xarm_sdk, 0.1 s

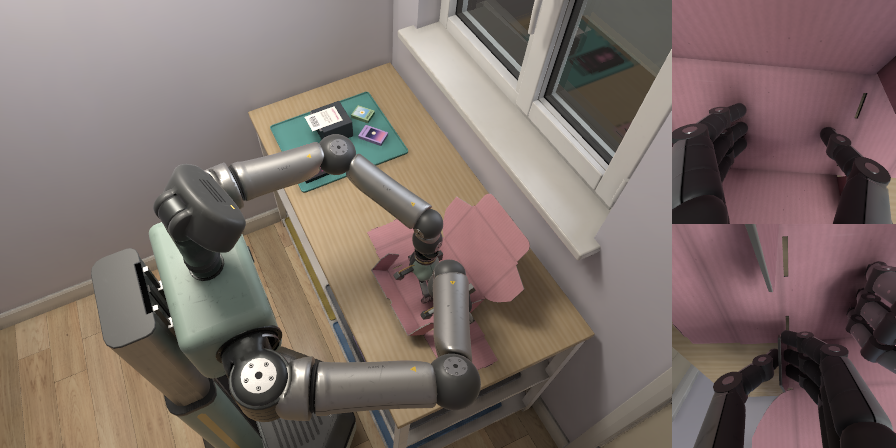R 616 -122 817, 36 1 -93, -4 100 -1, 0, tips 0 -10 144, 23 5 147, 0 6 146, -23 6 146. L 566 18 780, 0 -1 -100, -2 100 -1, 85, tips 0 52 145, 23 -50 147, 0 -50 147, -23 -52 146. Base. Camera 140 -598 2202, 16 53 -83, 92 -39 -7
right.set_servo_cartesian([616.2, -122.4, 816.9, -179.7, 21.3, -177.6])
right.set_gripper_position(0)
right.move_thumb(0.0, -10.2, 144.3)
right.move_index(23.0, 5.4, 146.5)
right.move_middle(0.0, 6.1, 145.7)
right.move_ring(-23.0, 6.2, 146.5)
left.set_servo_cartesian([566.4, 17.6, 779.8, -179.5, 0.0, -179.1])
left.set_gripper_position(570)
left.move_thumb(0.0, 52.2, 145.1)
left.move_index(23.0, -50.5, 146.6)
left.move_middle(0.0, -50.0, 146.6)
left.move_ring(-23.0, -52.1, 146.5)
base.move(0.0, 0.0, 0.0)

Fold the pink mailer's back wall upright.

right.set_servo_cartesian([602.6, -123.8, 802.2, -179.8, 14.8, -177.9])
right.move_thumb(0.0, 1.9, 138.5)
right.move_index(23.0, -1.0, 143.7)
right.move_middle(0.0, 2.8, 143.6)
right.move_ring(-23.0, -0.5, 144.2)
left.set_servo_cartesian([565.3, 19.5, 767.7, -180.1, -0.1, -178.7])
left.set_gripper_position(556)
left.move_thumb(0.0, 50.4, 145.0)
left.move_index(23.0, -48.3, 147.6)
left.move_middle(0.0, -49.9, 147.5)
left.move_ring(-23.0, -51.6, 146.5)
base.move(0.0, -0.1, 0.0)
